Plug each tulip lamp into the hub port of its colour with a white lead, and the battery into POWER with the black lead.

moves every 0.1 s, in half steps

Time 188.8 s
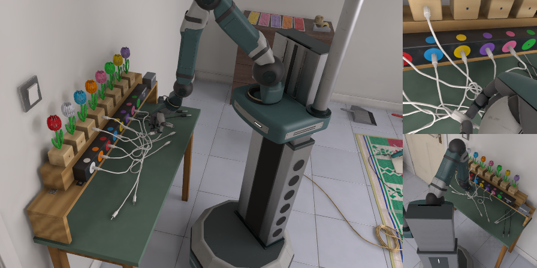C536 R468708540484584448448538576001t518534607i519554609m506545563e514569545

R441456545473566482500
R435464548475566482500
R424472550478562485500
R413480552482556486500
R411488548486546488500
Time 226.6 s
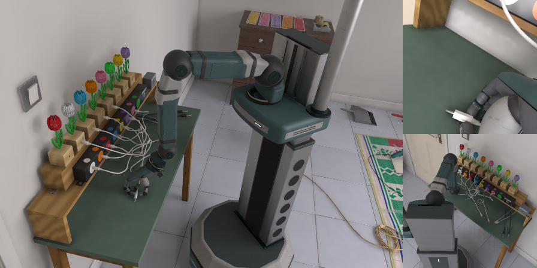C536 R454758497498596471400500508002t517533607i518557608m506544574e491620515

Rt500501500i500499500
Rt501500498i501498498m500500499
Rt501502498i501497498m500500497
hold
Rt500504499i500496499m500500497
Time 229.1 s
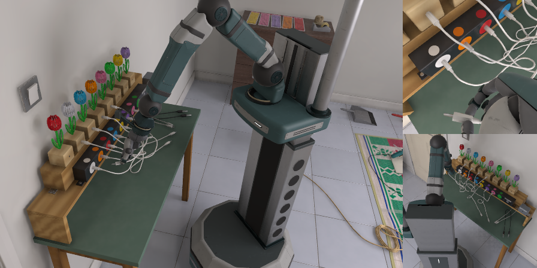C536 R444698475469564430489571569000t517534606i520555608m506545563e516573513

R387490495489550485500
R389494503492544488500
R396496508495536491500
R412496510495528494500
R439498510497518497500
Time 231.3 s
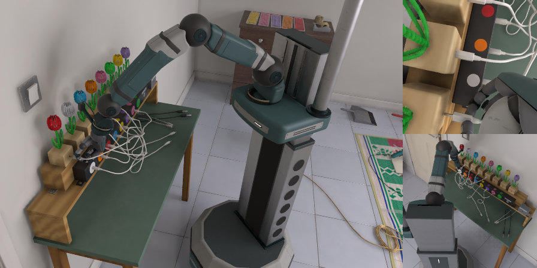C536 R410697477435554447529582549000t517534606i520555608m506545562e503590513

R491500502
R494500503499502501500
R496500501497504503500
R494500500
R493500501
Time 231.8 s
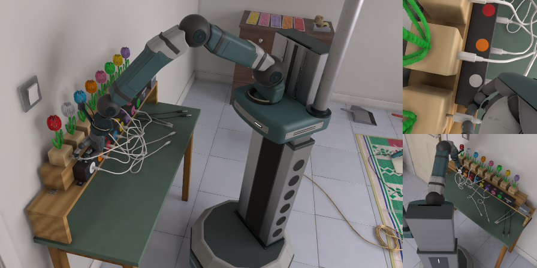C536 R409697477433553448529583547000t517534606i520555608m506545562e502590513

hold
R494500503
hold
hold
R496500498t503512494i501488493m500500501
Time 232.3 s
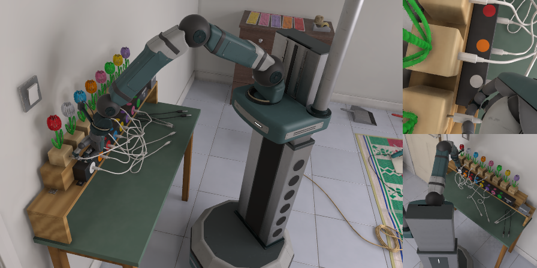C536 R409697477433553448529583547000t516535606i520555608m506545562e502590513

R497498497t504520488i503481487m500500502
R492498500t505528480i505475479
R486500499t506528480m500500501
R482498501500500500500m500500499
R477498502i506475480
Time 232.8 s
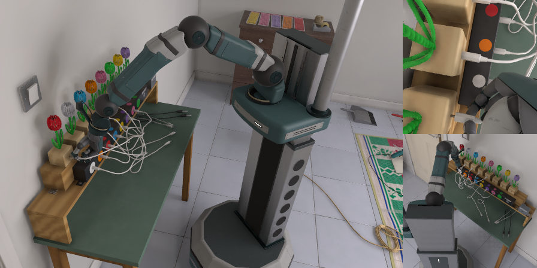C536 R407697477433553448530583547000t514536605i519554607m506545564e501592513

R477496502
R472496501499502501500
R473496503
R483498502500500500500
R492496500
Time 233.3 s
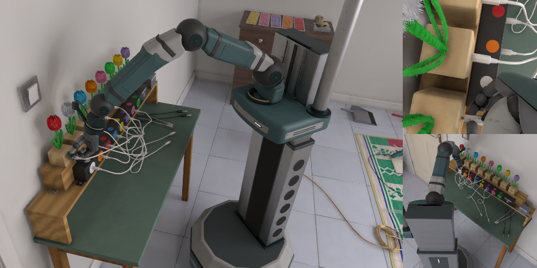C536 R404697478433554449530583547000t512537604i519554608m507545563e500594513

hold
R493496498
R494496497
hold
hold
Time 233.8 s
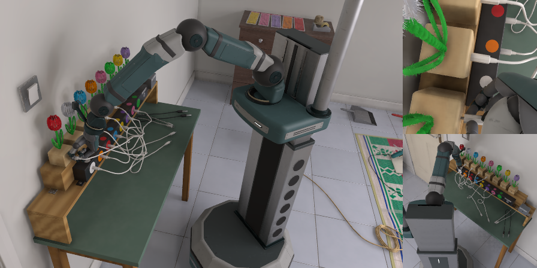C536 R404697478433554449531583547000t512538604i519555608m507545563e500594513

R494496497
R497496497
hold
hold
hold
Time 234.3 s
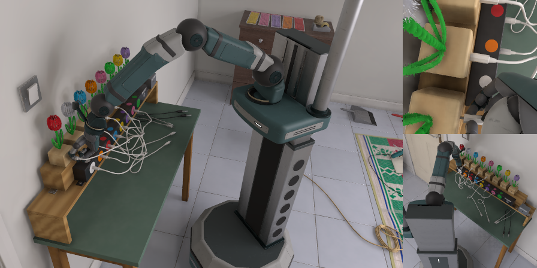C536 R404697478433553449530583547000t513538604i519555608m507545563e500594513

hold
hold
hold
Ri506474478
hold
hold
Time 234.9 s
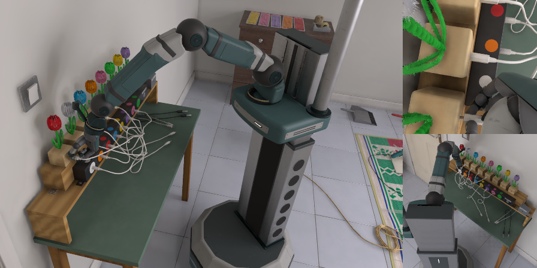C536 R404697478433553449530583547000t513537604i519555608m507545563e500594513

hold
hold
hold
hold
hold
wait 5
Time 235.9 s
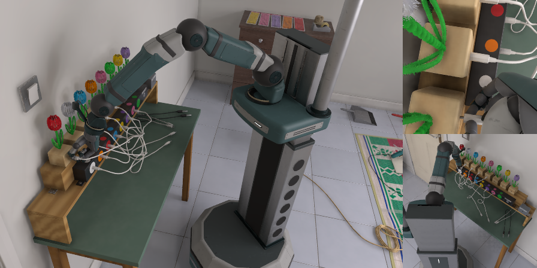C536 R404697478433553449530583547000t513537605i519555608m507545563e500594513

R497496497t507522485i505477482
R499496499t503510495i502489494
Rt500499500i500500501
R499496499501496501500t500497500i500502500
R506500497504488504500t500495500i500503499
R513504499505480509500t501491502i499508498m500499504
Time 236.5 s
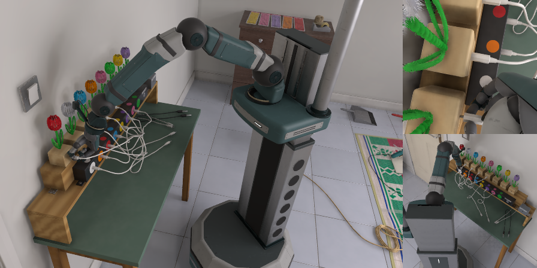C536 R405696478434553447527583549002t513534605i519558609m507545563e501593513

R516504499507476510500t503493501i499508498m500500505
R514502501508478509500t503498501i499505500m500499505
R510502502505486506500t503502500i500501500m500499508
Rm500500506
Rt501501500i500499500m500500505
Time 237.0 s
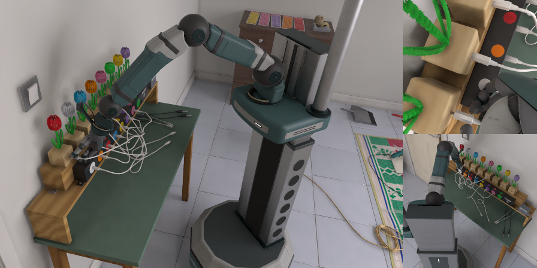C536 R408697477439551439513582556009t517530606i518565607m507543572e502590514

hold
Rt500504500i500496500
Rt501504500i501495500
R499502501
Rt500502500i500495500
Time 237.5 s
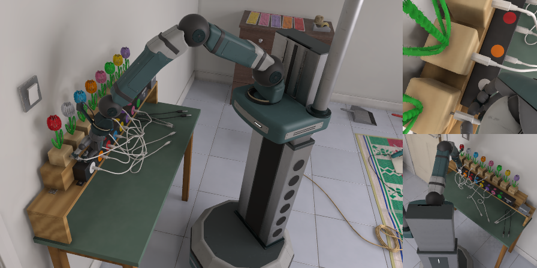C536 R408697477439551440514582556003t518533606i518560607m507543574e502590514

Rt500497500i500495500
Ri500495500
R500500500t500499500i500499500
R501498499t500504499i500498499m500500499
R500496497t501508497i501495497m500500497
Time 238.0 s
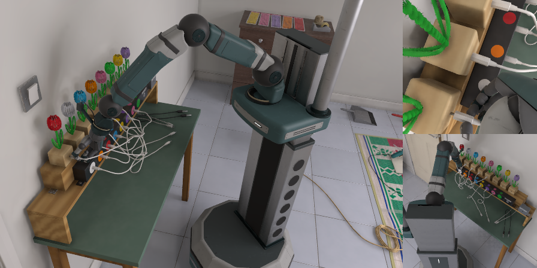C536 R408697477439551440514582556002t517533606i519556608m507543574e502590514

R500498497t501510496i502492495
Rm500500497
Rm500500497
Rm500500497
Rt501511495i501490495m500500497
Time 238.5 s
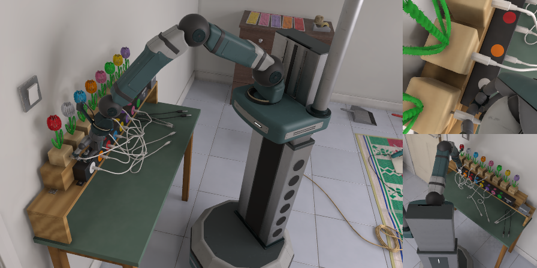C536 R408697477439551439514582556000t518535606i520555607m507544569e502590514

R497498500t502519488i503482488m500500497
R494498500t504527481i505476481m500500497
R494498500i506476481m500500497
Ri506475481
Rm500501498
hold
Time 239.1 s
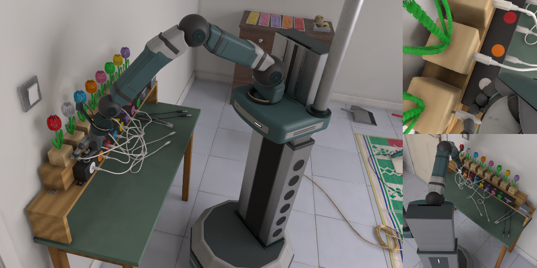C536 R408697477439552440514582556000t517537605i519555607m507544564e502590514

R494498500
R492498500
R489498499
R489496499
hold
hold
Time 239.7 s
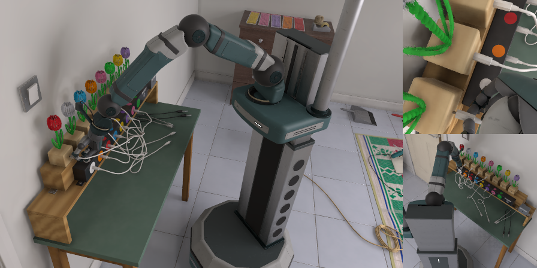C536 R407697477439552440514582556000t517537605i519555607m507545564e502591514

R487496498
R486496497
R486496497
hold
hold
R485494498
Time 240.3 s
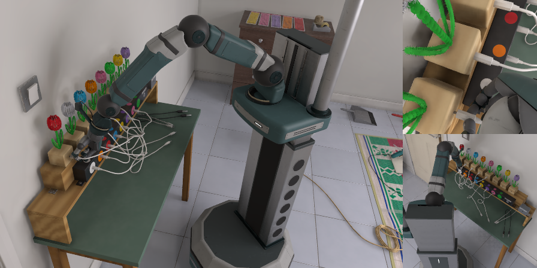C536 R407697477439552440514582556000t516537605i519556607m507545564e501591514

R483494496
R483494496
R486494494t506524484i506474479m500500499
hold
hold
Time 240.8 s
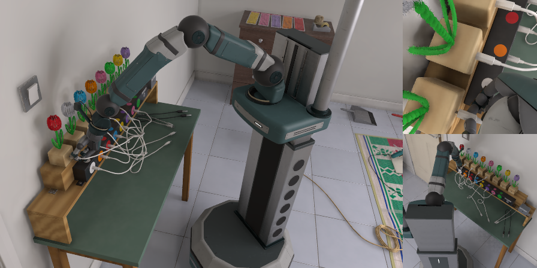C536 R406696477439552440515582556000t515538604i519556608m507545563e501591514

R483494496
hold
R482492498
hold
hold
R480492496
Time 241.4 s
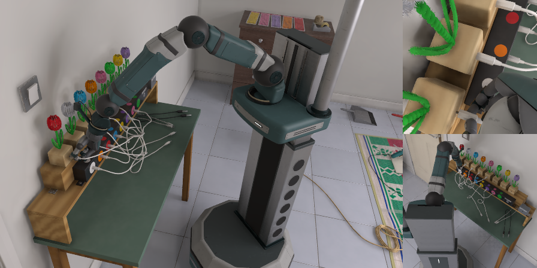C536 R406696477439552440515582556000t515538604i519556608m507545563e501592514

R479492495
R479492498
R479490498
hold
hold
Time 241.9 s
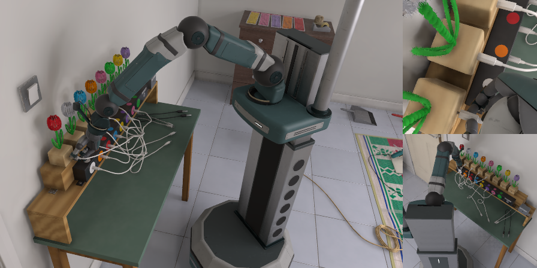C536 R406696477439552440515582556000t514538603i519556608m507545563e501592514

R478490496
R476490495
hold
R483492496
hold
R483492496
R485492495
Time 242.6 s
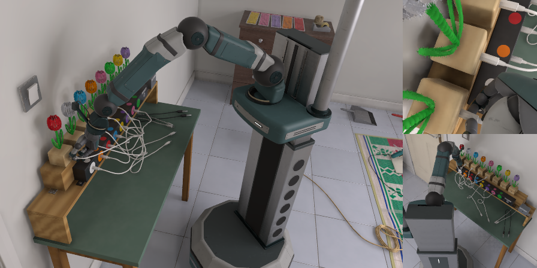C536 R405696477439552440515582556000t515539603i519557608m507545563e501592514

R489492494
R496492493
R499492493
R499492493
hold
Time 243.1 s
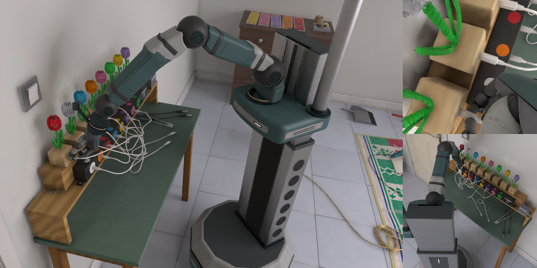C536 R405696477439552440515582556000t516539603i519557608m507545563e501592513

hold
hold
Rt502512493i503484490
Rt499500500i500499500
Rt500498500i500501500
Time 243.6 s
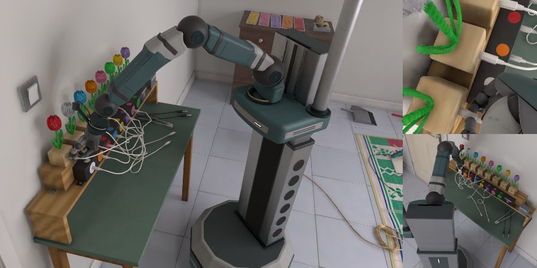C536 R405696476439552440514582556000t517539603i518559609m507545563e501591513

Rt500495501i500502499
Rt499488501i499509498m500499503
Rt498478506i497521498m500499506
Rt498480512i497531510m500499509
R498500504t499481514i498518512m499500508
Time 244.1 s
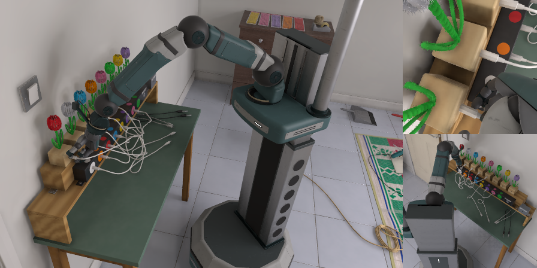C536 R405695475439551439514582556022t515522608i516575609m507543567e501591513

Rt499489510i500506509m499501507
Ri500498503m499501506
Rt499498502m500501506
Rt501498501m500501505
hold
